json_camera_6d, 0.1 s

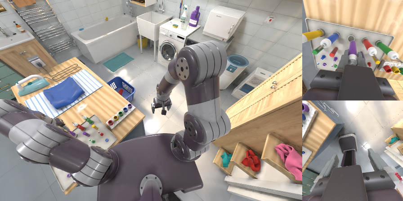R 65 62 701, 0 54 84, 98 -17 11, 94. L -615 216 736, 0 55 84, 66 -63 41, 27. Base. Camera 894, 0 -54 -84
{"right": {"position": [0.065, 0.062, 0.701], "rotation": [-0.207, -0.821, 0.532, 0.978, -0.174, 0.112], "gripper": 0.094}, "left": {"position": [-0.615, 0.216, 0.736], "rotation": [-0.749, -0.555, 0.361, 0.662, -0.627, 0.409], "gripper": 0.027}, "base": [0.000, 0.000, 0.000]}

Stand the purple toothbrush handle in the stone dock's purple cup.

{"right": {"position": [0.066, 0.062, 0.701], "rotation": [-0.207, -0.822, 0.531, 0.978, -0.173, 0.114], "gripper": 0.094}, "left": {"position": [-0.571, 0.189, 0.721], "rotation": [-0.748, -0.553, 0.368, 0.664, -0.628, 0.407], "gripper": 0.022}, "base": [0.000, 0.000, 0.000]}
